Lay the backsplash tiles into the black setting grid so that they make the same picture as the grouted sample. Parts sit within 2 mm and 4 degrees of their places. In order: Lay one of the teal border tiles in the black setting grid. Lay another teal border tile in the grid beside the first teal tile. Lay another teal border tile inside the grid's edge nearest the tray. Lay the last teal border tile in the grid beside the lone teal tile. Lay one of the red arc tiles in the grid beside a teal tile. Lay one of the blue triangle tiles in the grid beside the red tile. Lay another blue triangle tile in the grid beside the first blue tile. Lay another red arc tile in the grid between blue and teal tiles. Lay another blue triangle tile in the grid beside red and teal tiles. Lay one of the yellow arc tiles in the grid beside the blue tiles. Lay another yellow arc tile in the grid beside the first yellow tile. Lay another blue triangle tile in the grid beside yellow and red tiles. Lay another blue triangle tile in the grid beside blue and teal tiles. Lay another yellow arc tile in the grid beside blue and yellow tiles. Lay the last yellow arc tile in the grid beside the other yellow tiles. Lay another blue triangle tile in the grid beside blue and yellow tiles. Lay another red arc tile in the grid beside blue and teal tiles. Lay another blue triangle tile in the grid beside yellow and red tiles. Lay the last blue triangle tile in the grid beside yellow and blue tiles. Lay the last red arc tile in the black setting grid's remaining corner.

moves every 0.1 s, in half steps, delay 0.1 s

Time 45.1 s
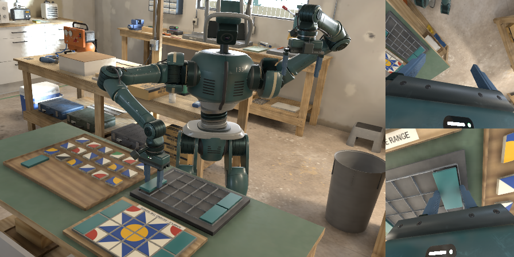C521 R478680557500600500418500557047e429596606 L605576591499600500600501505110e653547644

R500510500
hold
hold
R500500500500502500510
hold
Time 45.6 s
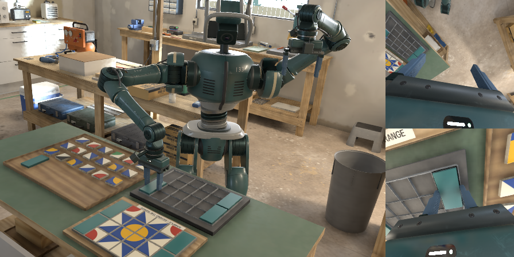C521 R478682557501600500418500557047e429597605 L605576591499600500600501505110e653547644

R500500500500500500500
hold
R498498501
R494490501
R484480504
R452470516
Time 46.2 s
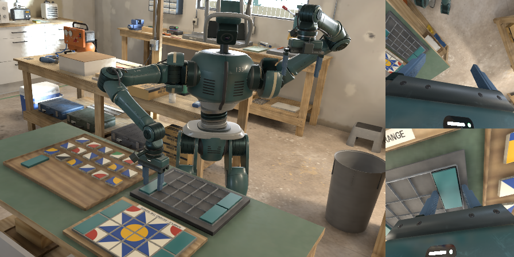C521 R478682557501600500418500558057e429596606 L605576591499600500600501505110e653547644

R418466529
R389474537500498500500e437490588
R373486543e441500595
R367494543500498500500e448506601
R365498544501498502500
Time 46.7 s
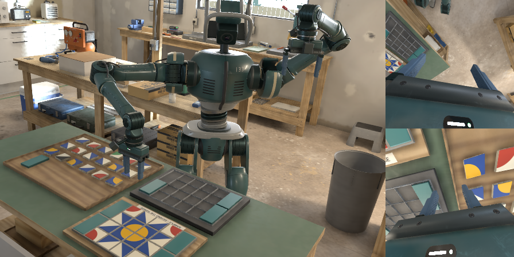C521 R456675564501600500418501557057e416595623 L605576591499600500600501505110e653547644

R367500543501498502500
R364500545501498502500
R367500543500498500500
R365502544500498500500
R367500543
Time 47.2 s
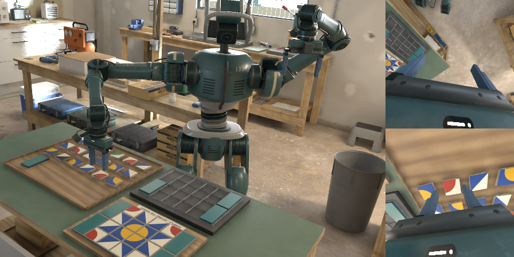C521 R421675575501600500417501555057e408598647 L605576591499600500600501505110e654547644

R368500545501496502500
R369500543
R367502543
R365502544500498500500
R369504543
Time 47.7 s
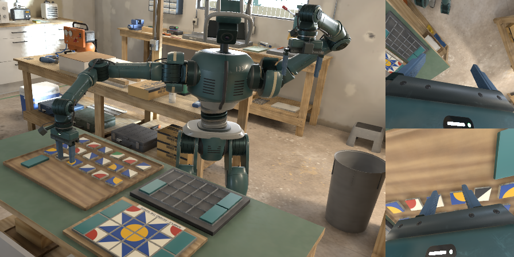C521 R386675587501600500416501554057e407600656 L605576591499600500600501505110e654547644

R377512541501496502500
R389520537
R418520524499498503500
R448518513
R478510505
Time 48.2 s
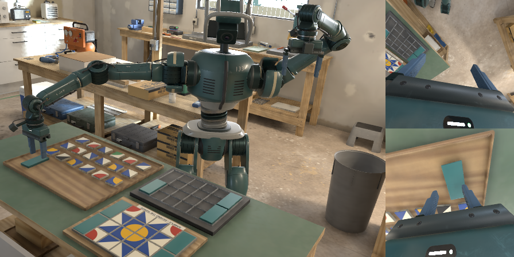C521 R357678596502600500415501552057e409600645 L605576591499600500600501505110e654547644

hold
R499502498
hold
hold
R502516499
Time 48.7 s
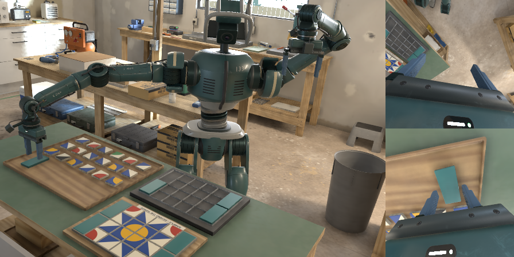C521 R354680597501600500415501552057e409602641 L605576591499600500600501505110e654547644

R502530499
R502530499
R499518498
R500508500
hold
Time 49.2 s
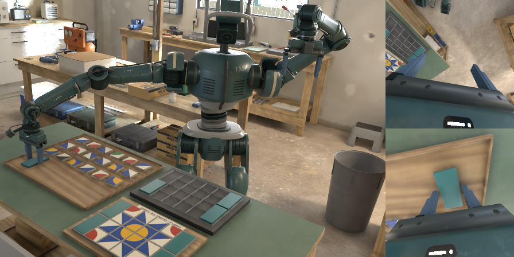C521 R354685597501600500415501552057e410604639 L605576591499600500600501505110e654547644

hold
R500500500500500500473
hold
hold
hold
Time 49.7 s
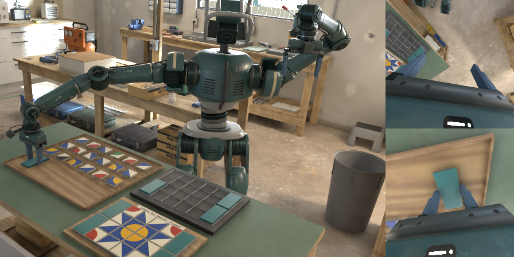C521 R354685597501600500415501552048e410604638 L605576591499600500600501505110e654547644

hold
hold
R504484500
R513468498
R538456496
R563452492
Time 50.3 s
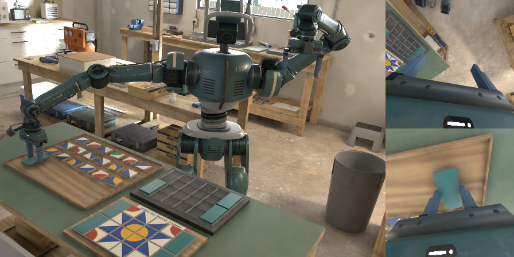C521 R355682597501600500415501552047e409602642 L605576591500600500600500505110e654547644

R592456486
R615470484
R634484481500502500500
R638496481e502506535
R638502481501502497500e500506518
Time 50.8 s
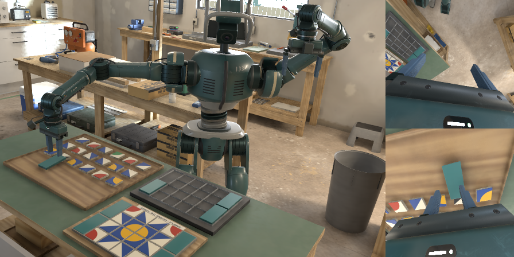C521 R379673593499600500415500553040e407600661 L605576591500600500600500505110e654547644

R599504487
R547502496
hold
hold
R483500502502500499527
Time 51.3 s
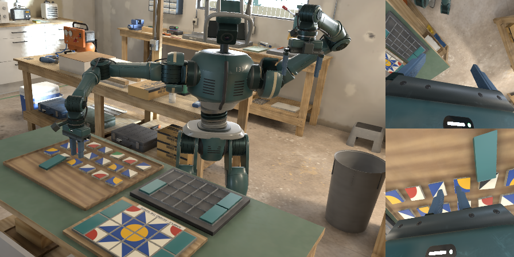C521 R399673591500600500415500553030e407600664 L605576591499600500600501505110e653547644

R462500506505498497500
R434502511508498494500
R413504515510498493500
R406508514510498493500
R412510513508498494500
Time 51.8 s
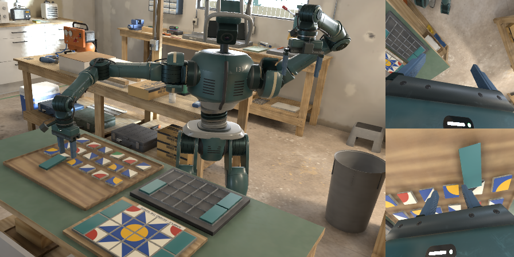C521 R387673593504600505415501553057e407600660 L605576591499600500600501505110e653547644

R436510511507498496500
R461508507
R483506502
R494502501
hold
